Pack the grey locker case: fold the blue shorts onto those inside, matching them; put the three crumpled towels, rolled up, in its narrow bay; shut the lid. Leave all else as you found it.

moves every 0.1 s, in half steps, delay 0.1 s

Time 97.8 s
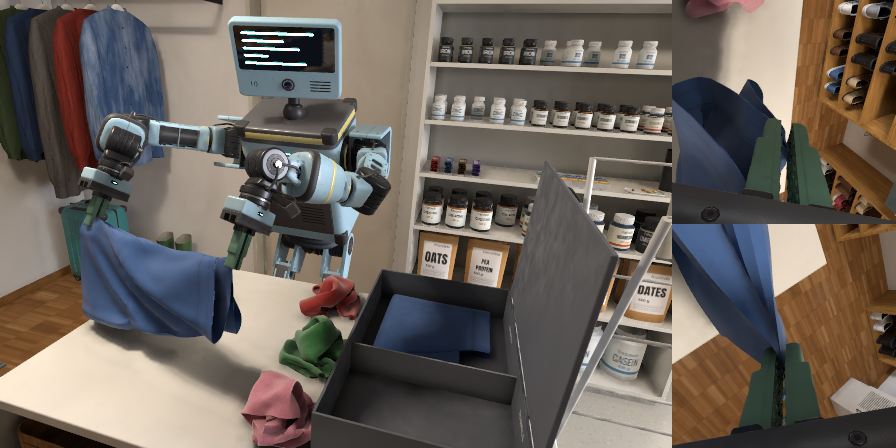C520 R353591498474585454458447426005e342549597 L450591444474585454458447426007e520569516

R489466466497494503500 L501468485498494501500
R489466466497494503500 L501470485496494501500
R491468465496494501500 L499474485496494501500
R489468466498494501500 L500474487498494501500
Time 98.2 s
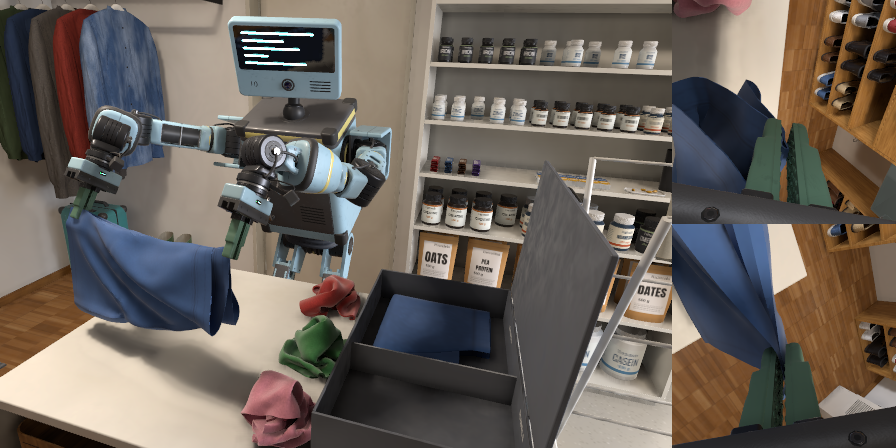C520 R351584490475583451462445425005e346547592 L450584440476584451463445425007e516564517

R489472468498494501500 L500474487498494501500
R489474468 L500476487496494501500
R489474468497496503500 L500478487498494501500
R490474470497494503500 L501478489498494501500
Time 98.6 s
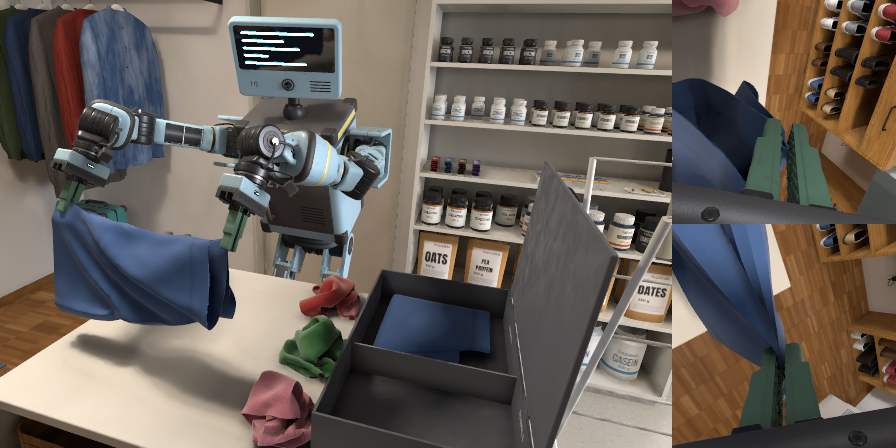C520 R349578483477583449465444425005e351546587 L450579437477583448466444425007e513560517

R491478473 L501480489
R494488483498498501500 L500488494498498501500
hold
hold
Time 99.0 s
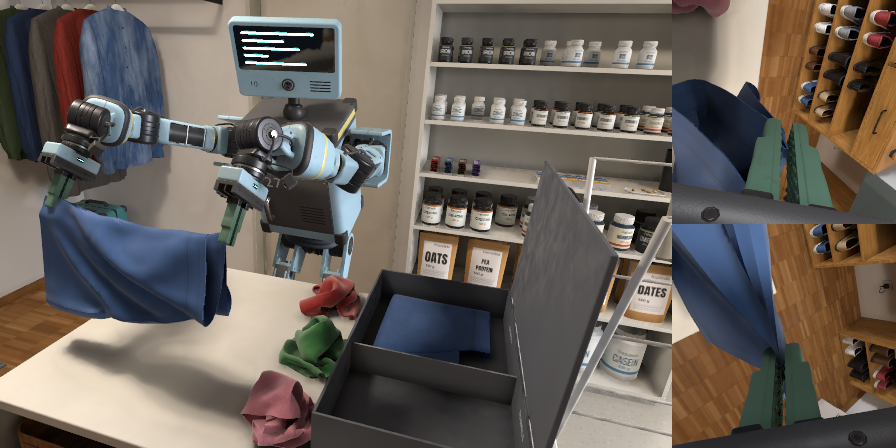C520 R347574477478582447468443424005e356545582 L450575435478582447469443424007e510556518

hold
hold
L502500499
hold
